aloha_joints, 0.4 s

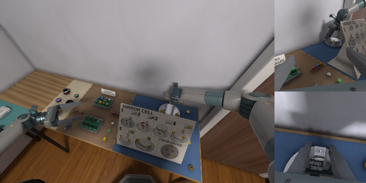R joints 66 34 -101 84 -140 59 86, 713 -246 814, 44 -12 -89, -25 -97 0, 44. L joints -9 55 -5 89 -38 61 -87, 503 378 971, 43 -89 -16, -86 -46 22, 128. Torso joints 845. Base. Camera 134 5 1569, 67 3 -74, 5 -100 0
[-0.152, 0.962, -0.082, 1.548, -0.672, 1.069, -1.525, 1.00, 1.147, 0.588, -1.764, 1.473, -2.442, 1.035, 1.506, 0.34, 0.845, 0.000, 0.000, 0.000]

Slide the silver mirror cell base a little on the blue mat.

[-0.152, 0.962, -0.082, 1.548, -0.672, 1.069, -1.525, 1.00, 1.141, 0.588, -1.762, 1.465, -2.443, 1.023, 1.504, 0.03, 0.845, 0.000, 0.000, 0.000]
